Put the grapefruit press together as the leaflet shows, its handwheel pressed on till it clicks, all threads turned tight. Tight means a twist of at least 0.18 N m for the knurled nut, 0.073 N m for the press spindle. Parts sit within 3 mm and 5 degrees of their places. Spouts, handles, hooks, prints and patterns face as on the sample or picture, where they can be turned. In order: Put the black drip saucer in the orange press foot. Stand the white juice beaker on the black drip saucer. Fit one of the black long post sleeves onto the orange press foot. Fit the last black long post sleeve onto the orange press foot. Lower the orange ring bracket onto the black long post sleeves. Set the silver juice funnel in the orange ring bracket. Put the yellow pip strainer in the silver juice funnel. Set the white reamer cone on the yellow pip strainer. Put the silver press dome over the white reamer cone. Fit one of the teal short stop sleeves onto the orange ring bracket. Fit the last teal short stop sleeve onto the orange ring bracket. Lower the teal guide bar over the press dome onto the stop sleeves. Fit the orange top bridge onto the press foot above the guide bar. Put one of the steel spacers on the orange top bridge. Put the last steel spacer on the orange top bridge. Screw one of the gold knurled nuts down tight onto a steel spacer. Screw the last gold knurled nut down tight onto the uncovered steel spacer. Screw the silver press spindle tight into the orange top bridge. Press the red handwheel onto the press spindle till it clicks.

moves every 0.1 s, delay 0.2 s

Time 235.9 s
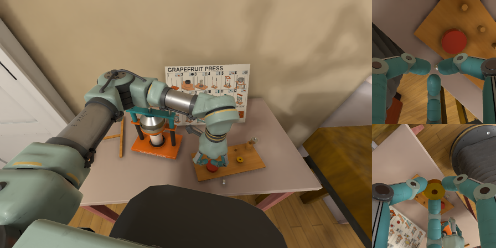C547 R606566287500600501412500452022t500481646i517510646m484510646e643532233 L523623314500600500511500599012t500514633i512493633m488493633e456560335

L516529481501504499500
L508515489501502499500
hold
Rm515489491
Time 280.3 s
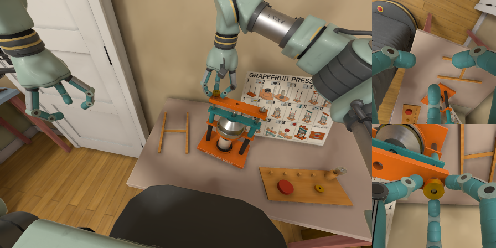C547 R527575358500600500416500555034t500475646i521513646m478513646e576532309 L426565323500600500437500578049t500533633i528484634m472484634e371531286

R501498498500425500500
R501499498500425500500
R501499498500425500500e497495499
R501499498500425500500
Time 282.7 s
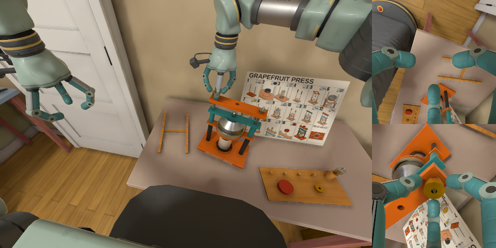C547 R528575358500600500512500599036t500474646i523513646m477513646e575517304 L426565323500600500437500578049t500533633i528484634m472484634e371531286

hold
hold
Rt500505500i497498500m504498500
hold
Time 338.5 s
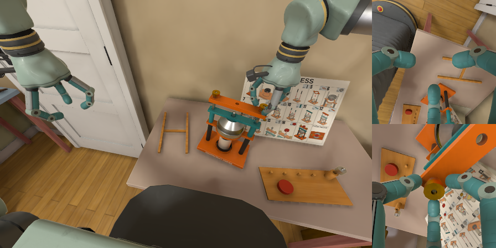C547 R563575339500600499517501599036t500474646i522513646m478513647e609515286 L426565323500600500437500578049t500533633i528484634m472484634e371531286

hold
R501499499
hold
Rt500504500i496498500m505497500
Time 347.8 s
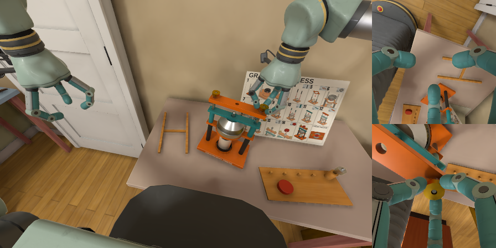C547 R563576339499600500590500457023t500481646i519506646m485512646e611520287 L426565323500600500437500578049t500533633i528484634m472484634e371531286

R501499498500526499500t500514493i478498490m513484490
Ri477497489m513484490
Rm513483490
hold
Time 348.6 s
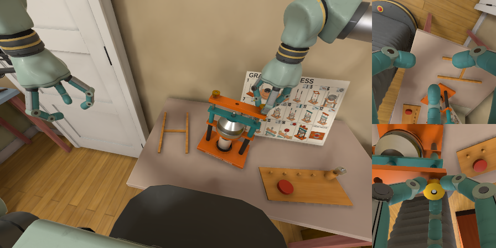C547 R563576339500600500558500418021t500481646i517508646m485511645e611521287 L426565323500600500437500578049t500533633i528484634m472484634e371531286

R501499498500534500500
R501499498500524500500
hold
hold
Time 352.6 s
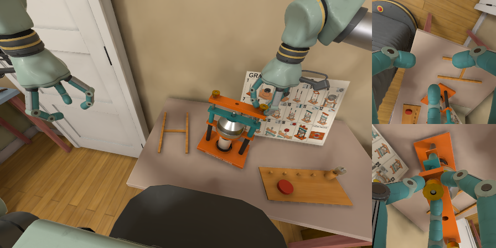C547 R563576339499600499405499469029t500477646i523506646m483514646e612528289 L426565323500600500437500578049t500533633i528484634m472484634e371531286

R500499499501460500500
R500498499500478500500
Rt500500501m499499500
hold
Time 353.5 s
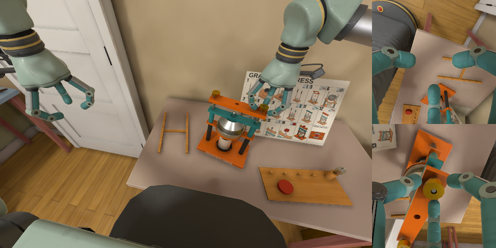C547 R562576339500600499442499418037t500474647i523514647m477513647e612525289 L426565323500600500437500578049t500533633i528484634m472484634e371531286

R502499499501501500500t500504500i495497500m505498500
R502499498501506500500t500503499i496498499m504498499e501507502
R501499498500516500500t500508497i491495496m509495496
R501500498500525500500t500512494i486492492m514491492
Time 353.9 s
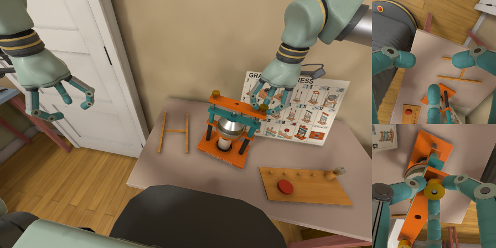C547 R563576339500600500442500418025t500480647i518510647m482511647e612525288 L426565323500600500437500578049t500533633i528484634m472484634e371531286

R501499498500531500500i487493493
R501499498500533500500i486494493
R501499498500533500500t500512494i483495492m514488491
R501499498500527500500t500513494i481496491m515486490
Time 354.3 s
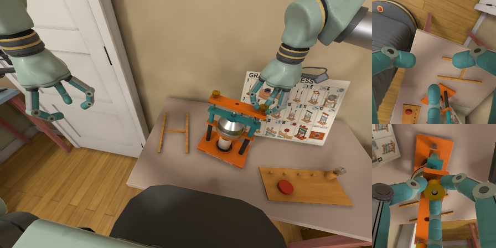C547 R563576339500600500425500434023t500481646i518507646m484512646e612527289 L426565323500600500437500578049t500533633i528484634m472484634e371531286

R501498499500517500500i480497491m515484490
Rt500514493i479498490m515483489
Rm514482489
Ri479498490
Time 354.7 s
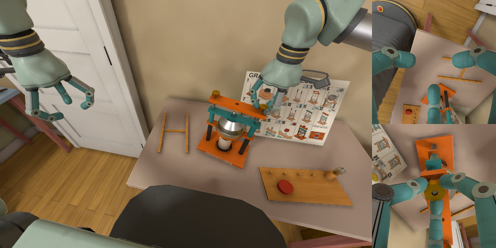C547 R563576339500600500408500462022t500482646i518506646m485513646e612528289 L426565323500600500437500578049t500533633i528484634m472484634e371531286

hold
hold
Ri478497490m515482489
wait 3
Rt500507497i489497495m508491495
Rt500501500i500499500m501500500
Rt500499500i501500500m499501500
R500498498t500497500i502501500m498501500
Rt500496500i502502500m497501500
Rt500493500i505504500m494502500
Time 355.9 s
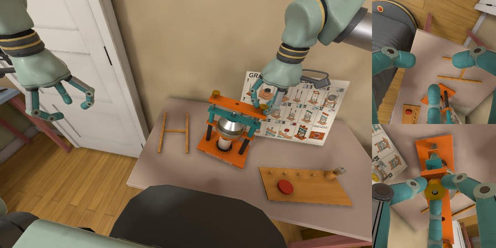C547 R563576339500600500407500462025t500481646i519508646m483513646e612528290 L426565323500600500437500578049t500533633i528484634m472484634e371531286

Rt500494500i504504500m495501500
R501499499
Rt500498500i501502500m498500500
hold
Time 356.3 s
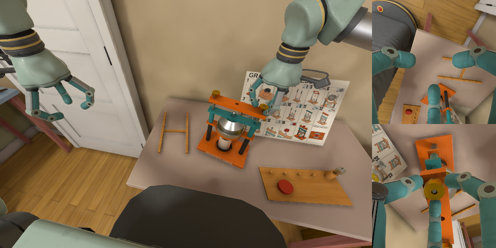C547 R563576339500600500407500463036t500474646i523512646m478514646e612528290 L426565323500600500437500578049t500533633i528484634m472484634e371531286

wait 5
R501500498
hold
hold
hold
Rt500504500i497499500m503498500
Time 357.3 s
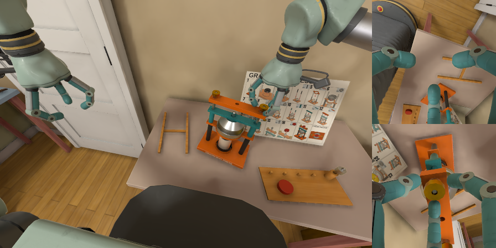C547 R563576339500600500407500463039t500472646i524514646m476514646e612528290 L426565323500600500437500578049t500533633i528484634m472484634e371531286

R500498498t500508500i493496500m506496500
Rt500504499i494497498m506496498
R500498498500502500500t500502500i498499500m502499500
R501499498500510500500t500504501i497498501m503498501
R501499499500519500500t500503501i498499501m498501501
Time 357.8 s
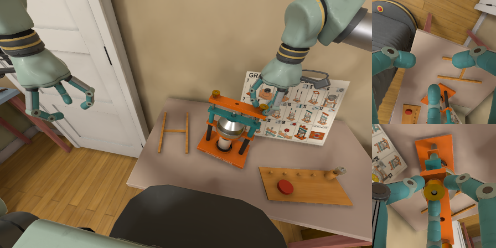C547 R563576339500600500407500463028t500478646i519511646m481511646e612528290 L426565323500600500437500578049t500533633i528484634m472484634e371531286

R501499499500526500500t500501500i497498500
R501500499500527500500t500507496i492496495m509494495
R501500499501520500500t500512494i485492492m517490492
Rt500510495i486494492m514491493
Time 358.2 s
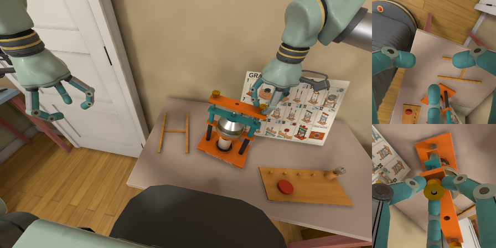C547 R563576339500600500403500475026t500480647i518510647m481512647e612529290 L426565323500600500437500578049t500533633i528484634m472484634e371531286

Rt500511495i484493492m515491493
Rm514490493
Rt500513494i481492490m516489491
hold
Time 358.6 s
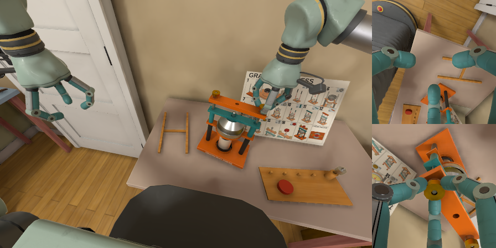C547 R563576339500600500400500496022t500482646i517508646m483511646e612530290 L426565323500600500437500578049t500533633i528484634m472484634e371531286

R500498498500506500500i480492490m517488490
R500498498500515500500t500514493i479492489
R500498499500518500500m518487489
R501499499500514501500t500516492i477492487m520485487
Rm519484487
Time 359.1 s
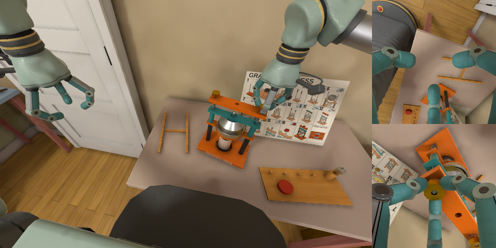C547 R563576339501600500400500506022t500482645i517507645m484511646e612530290 L426565323500600500437500578049t500533633i528484634m472484634e371531286

Ri476494487m517483488
Ri475494487
R500498498500500500500
R500498498500502500500
R500498498500510500500i475495487m517482488
R501498498500518500500
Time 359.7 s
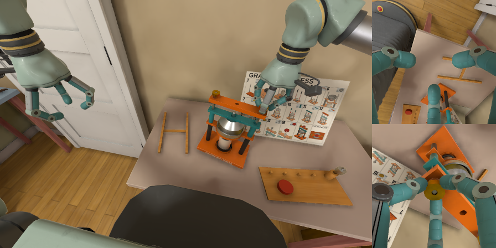C547 R563576339500600500401500514021t500482645i518506645m485512645e613531290 L426565323500600500437500578049t500533633i528484634m472484634e371531286

R501498498500517500500t501516492i475496487m516481488
hold
Rt501516492i475497487m516479487
R501499500
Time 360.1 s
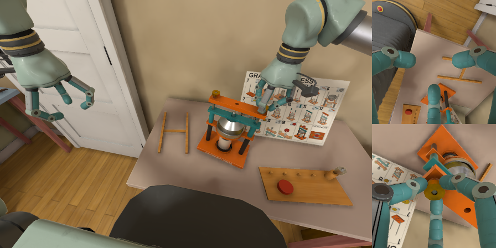C547 R563576338500600500403500525021t500482646i518506645m485513646e612532290 L426565323500600500437500578049t500533633i528484634m472484634e371531286

Rt501516492i476499488m516477486
hold
R501499500500506500500
R502499500500515500500
R502499500500519500500t501516492m516476486
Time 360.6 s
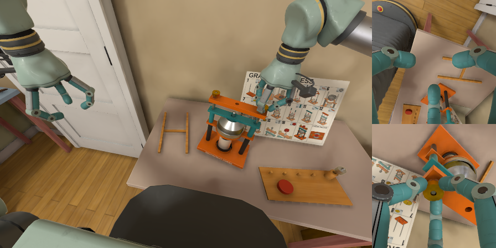C547 R563576338500600500405500530021t500482646i516506645m484513646e613532291 L426565323500600500437500578049t500533633i528484634m472484634e371531287

hold
R502499500501508500500t501516491i476500488m515474485
hold
Rt501518491i482492490m513474486
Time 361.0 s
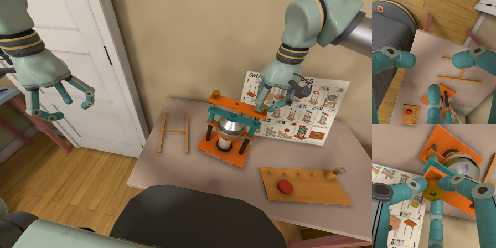C547 R563576338500600500410500545021t500482646i516507645m485514646e613533291 L426565323500600500437500578049t500533633i528484634m472484634e371531287

R503499499500501500500
Rt501518492i492485494
hold
Rt501514493i493492495m512483490
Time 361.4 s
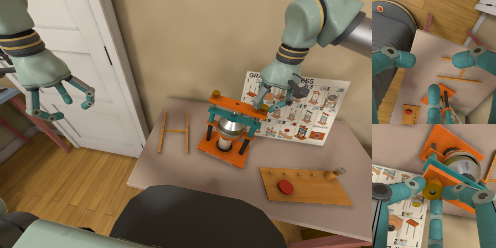C547 R563576339500600500411500547021t500480646i506516643m486512645e613533291 L426565323500600500437500578049t500533633i528484634m472484634e371531286

Rt500505498i497497499m504494498
Rt500500499i500501499m499501500
Rt500498500i501501500m497501500
Rt500497500i502501499m496500500
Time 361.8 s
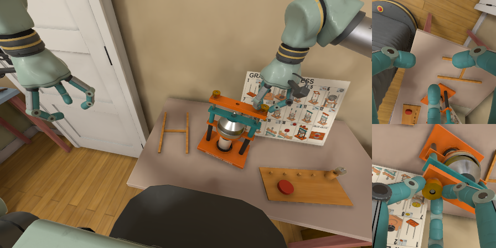C547 R563576339500600500412500547022t500479646i508516644m486513646e613533291 L426565323500600500437500578049t500533633i528484634m472484634e371531286

Rt500496500i503501500m496500500
Rt500495500i509501501m494500500
Ri512501502m494500500
Ri513496503m496500501
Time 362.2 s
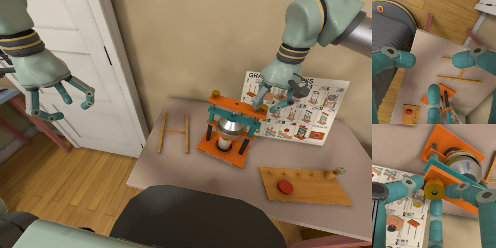C547 R563576339500600500412500547030t500475646i511519644m482514646e613533291 L426565323500600500437500578049t500533633i528484634m472484634e371531286

Ri507495502m498500501
Rm499500501
hold
hold
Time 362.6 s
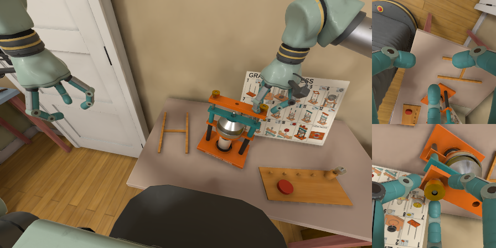C547 R563576339500600500412500547039t500473646i524515647m476514647e613533291 L426565323500600500437500578049t500533633i528484634m472484634e371531286

R501486499t500493501i506503500m494503500
R504476498500497500500
R518479494500486500500t500494500
R533495489500473501500
R546513486500463501500
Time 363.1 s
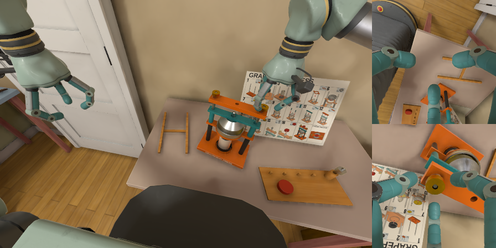C547 R563573339500600500412500547048t500467647i528516647m472516647e612530290 L426565323500600500437500578049t500533633i528484634m472484634e371531286

R552524485500459501500
R553530484500458501500
R552531484500458501500
R551531484500458501500
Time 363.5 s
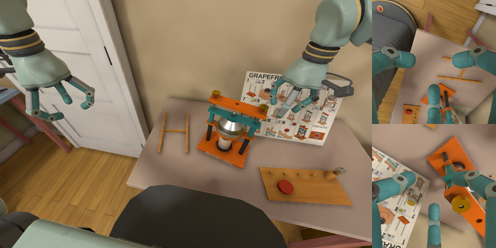C547 R578576335499600500400499506053t500465646i530517647m470517647e620530282 L426565323500600500437500578049t500533633i528484634m472484634e371531286

R551531484500457501500
R551532485501457501500
R551532485501457501500
R552531485501457501500
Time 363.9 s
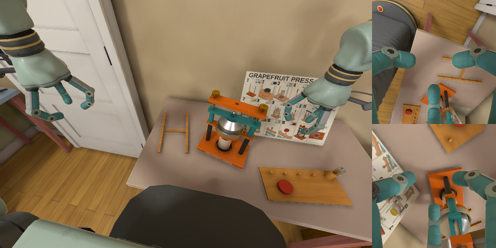C547 R595586330498600499409498458053t500465646i530517647m470517647e631535271 L426565323500600500437500578049t500533633i528484634m472484634e371531286

R552531485501457501500
R551531485501457501500
R551531485502458501500
R551531485502458501500
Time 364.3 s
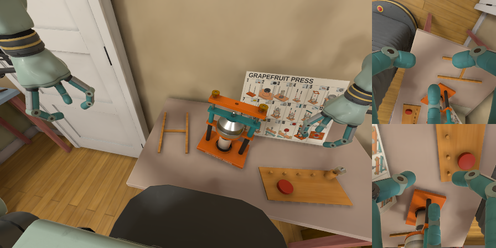C547 R612598325496600499440497420053t500465646i530517647m470517647e637540260 L425565323500600500437500578049t500533633i528484634m472484634e370531287

R551531484502458501500
R551531484502457501500
R551531485502457501500
R550530485502457501500
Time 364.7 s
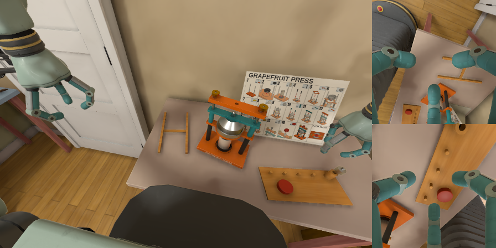C547 R629609321495600499485498401053t500465646i530517647m470517647e641544252 L425565323500600500437500578049t500533633i528484634m472484634e370531287

R548529486502460501500
R539524488502466501500
R529517491501475500500
R517509494501485500500
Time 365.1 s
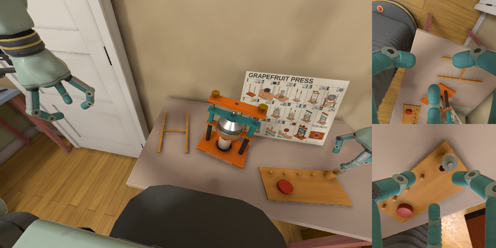C547 R644618316494600498528500404053t500465646i530517647m470517647e643548248 L425565323500600500437500578049t500533633i528484634m472484634e370531287

hold
hold
hold
hold
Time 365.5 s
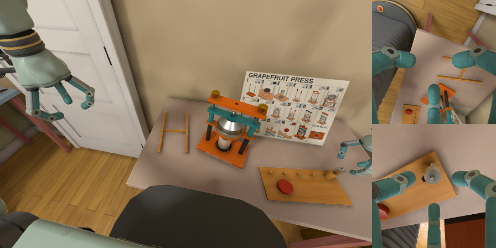C547 R652623314494600498549501413053t500465646i530517647m470517647e643550247 L425565323500600500437500578049t500533633i528484634m472484634e370531287

hold
hold
R498498500
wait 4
R497505499t500504500i496497500m505497500
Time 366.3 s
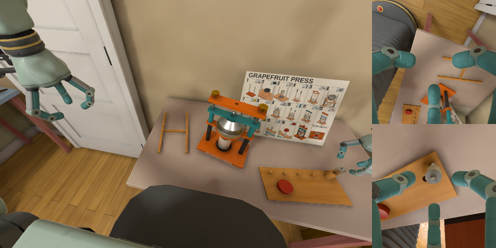C547 R652623315494600498549501413053t500465646i530517647m470517647e643550247 L425565323500600500437500578049t500533633i528484634m472484634e370531287

R496512498
R496520498t500504500i496497500m505497500
R497523498t500504500i496498500m505497500
R498523498t500504500i495498500m505497500
R498520498t500504500i495498500m505497500
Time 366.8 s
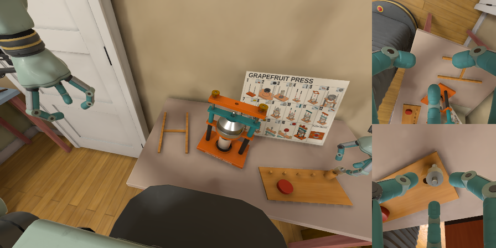C547 R651626314494600498549501413044t500469646i526515647m475515647e643551247 L426565323500600500437500578049t500533633i528484634m472484634e370531287

R499513499t500504500i496497500m505497500
R499506499t500504500i496497500m505497500
Rt500504500i496497500m505497499
Rt500504500i495498500m505497499
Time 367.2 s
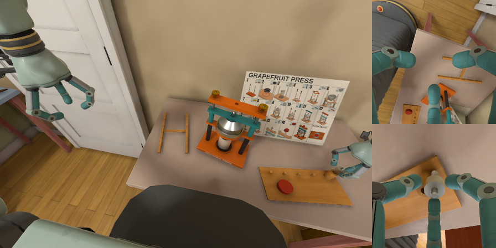C547 R651633314494600498549501413034t500473646i521513647m480512647e643555248 L425565323500600500437500578049t500533633i528484634m472484634e370531287

Rt500504501i499500500m501499500
Rt500502500i500501499
Rt500504498i492496496m507496496
Rt500508496i485491493m514492493
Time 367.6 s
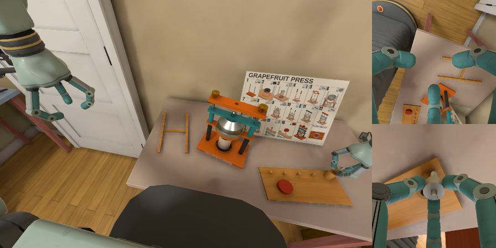C547 R651634314494600498549501413025t500478647i519510647m483509647e643555248 L425565323500600500437500578049t500533633i528484634m472484634e370531287

R500492499t500508496i486492494m513493493
R499480499m513494494
R497464500500498500500
R493452502500495500500
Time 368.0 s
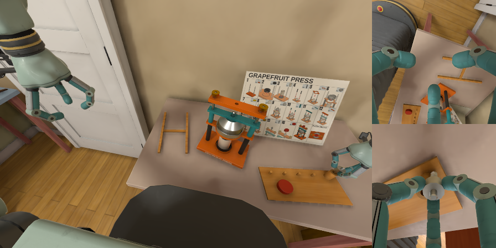C547 R651634314494600498549501413023t500479646i518510646m484508646e643555248 L425565323500600500437500578049t500533633i528484634m472484634e370531287

R481446506501488500500t500509496m514494493
R463448512501476500500t500510495i485492492m515493492
R450450515502466499500t500511495i483491491m517492491e494473514
R444448516502460499500t500511495
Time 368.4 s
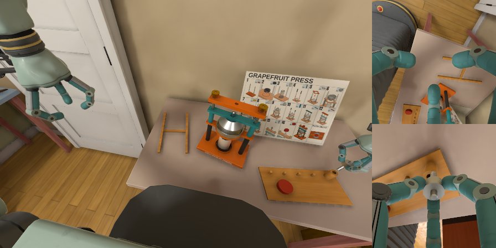C547 R649623315494600498551501414023t500479646i518510646m484508646e643549247 L425565323500600500437500578049t500533633i528484634m472484634e370531287

R445444513502459500500
R446441512502460500500
R447440511502460500500
R447440511502460500500
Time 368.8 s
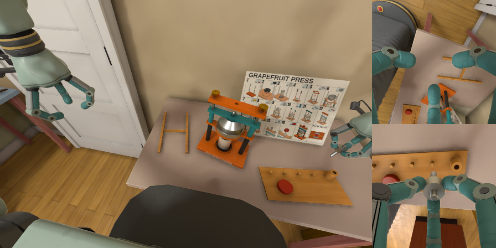C547 R632604320496600499583503444022t500480646i518510646m485508646e641540250 L426565323500600500437500578049t500533633i528484634m472484634e370531287

R447440511502459500500
R447440511501459500500
R446442511501459500500
R445444512501459500500
